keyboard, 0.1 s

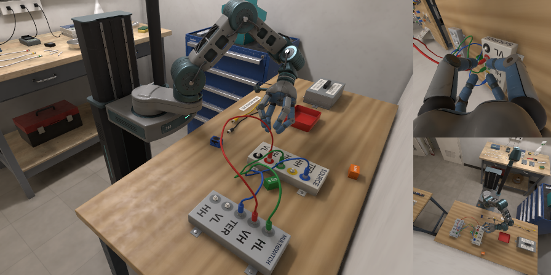R 230 469 725, -31 63 -71, 92 39 -5, 33, tips 0 -26 158, 25 0 157, 0 25 157, -26 0 158. Base. Camera 583, 1 58 81, 100 -2 0

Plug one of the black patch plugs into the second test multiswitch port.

> a8 r1 w14 k1 e5 l5 x1 thumb 0 2 0
